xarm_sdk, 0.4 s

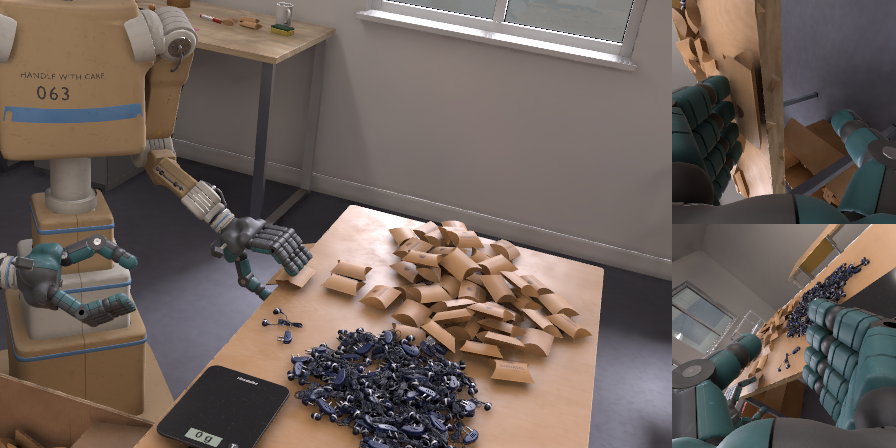R 659 -16 182, 41 91 0, 59 -27 -76, 50, tips 0 -40 180, 43 36 184, 14 36 184, -14 36 184, -43 36 184. L 398 422 -12, 60 59 -54, -39 -38 -84, 111, tips 0 69 180, 43 -67 183, 14 -67 183, -14 -67 183, -43 -67 183. Camera 1932 -291 948, -79 44 -43, 43 90 12
right.set_servo_cartesian([659.0, -15.7, 181.7, -90.0, -40.3, -24.3])
right.set_gripper_position(273)
right.move_thumb(0.0, -39.8, 180.3)
right.move_index(42.7, 36.2, 183.7)
right.move_middle(14.2, 36.2, 183.7)
right.move_ring(-14.2, 36.2, 183.7)
right.move_little(-42.7, 36.2, 183.7)
left.set_servo_cartesian([397.8, 422.2, -12.0, -123.0, 0.2, -45.6])
left.set_gripper_position(601)
left.move_thumb(0.0, 69.4, 180.4)
left.move_index(42.7, -66.9, 183.4)
left.move_middle(14.2, -66.9, 183.4)
left.move_ring(-14.2, -66.9, 183.4)
left.move_little(-42.7, -66.9, 183.4)

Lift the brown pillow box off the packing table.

right.set_servo_cartesian([658.9, -15.7, 181.7, -90.0, -40.2, -24.3])
right.set_gripper_position(272)
right.move_thumb(0.0, -39.9, 180.3)
right.move_index(42.7, 36.4, 183.7)
right.move_middle(14.2, 36.4, 183.7)
right.move_ring(-14.2, 36.4, 183.7)
right.move_little(-42.7, 36.4, 183.7)
left.set_servo_cartesian([400.0, 417.2, -13.5, -123.2, 0.2, -45.1])
left.set_gripper_position(589)
left.move_thumb(0.0, 69.9, 180.3)
left.move_index(42.7, -63.9, 183.4)
left.move_middle(14.2, -63.9, 183.4)
left.move_ring(-14.2, -63.9, 183.4)
left.move_little(-42.7, -66.3, 183.6)
